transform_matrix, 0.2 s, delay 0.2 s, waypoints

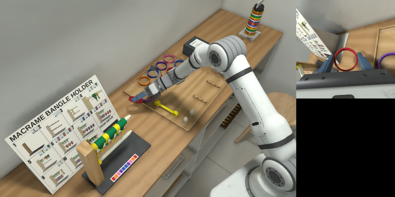R 707 155 93, 32 81 -50, 53 -59 -61, 67. Base. Camera 15 547 1015, 54 -36 -76, -56 -83 0
matrix: 0.784 0.531 0.320 0.707 0.069 -0.588 0.806 0.155 0.616 -0.610 -0.498 0.093; gripper: 0.067
base: 0.000 0.000 0.000

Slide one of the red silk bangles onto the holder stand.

matrix: 0.882 0.339 0.326 0.653 -0.133 -0.486 0.864 0.183 0.451 -0.806 -0.384 0.098; gripper: 0.057
